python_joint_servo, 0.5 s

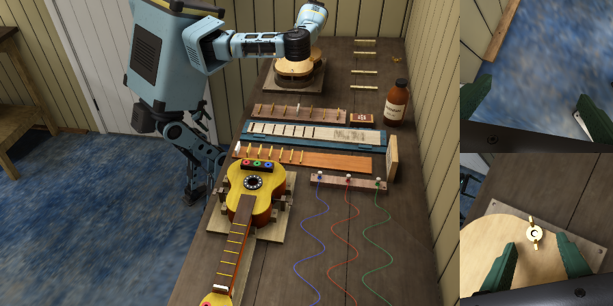R joints 122 62 -95 100 -69 69 -39, 527 -275 1001, 13 44 -89, 96 -27 0, 51. L joints 25 3 26 25 -111 35 48, 260 272 361, 38 -36 -85, -70 -72 -1, 110. Torso joints 424. Base. Camera -680 -1447 1825, 40 63 -66, 79 -60 -10
right.servo_j([2.137, 1.081, -1.661, 1.746, -1.211, 1.206, -0.684])
right.gripper.move(0.051)
left.servo_j([0.438, 0.059, 0.460, 0.432, -1.936, 0.610, 0.841])
left.gripper.move(0.110)
torso.move(0.424)
base.move(0.000, 0.000, 0.000)

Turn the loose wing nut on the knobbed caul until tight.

right.servo_j([2.245, 0.854, -1.768, 1.676, -1.345, 1.407, -0.490])
left.servo_j([0.431, 0.056, 0.455, 0.451, -1.945, 0.613, 0.858])
